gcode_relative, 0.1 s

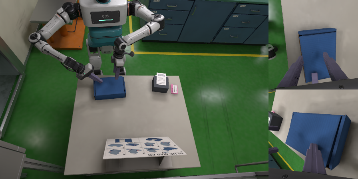R 506 -102 898, 14 64 -75, 4 -76 -65, 0. L 507 13 958, 15 -14 -98, 99 0 15, 60. Base. Camera 1160 -85 1885, -47 19 -86, 22 97 9

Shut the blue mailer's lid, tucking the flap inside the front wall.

T1 G91 G1 X-1.1 Y0.1 Z-5.3
T2 G91 G1 X-0.1 Y0.5 Z0.1
